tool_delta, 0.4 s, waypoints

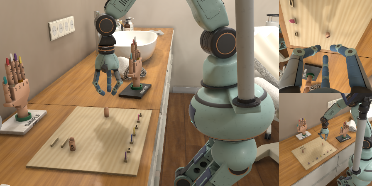R -123 377 1003, 0 100 0, -87 0 49, 29, tips 0 -23 146, 20 11 146, -19 11 146. Base. Camera 482, 0 36 93, 100 1 0

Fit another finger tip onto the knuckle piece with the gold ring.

R528495536500500496501t500500500i500500500m500500500 B500500500
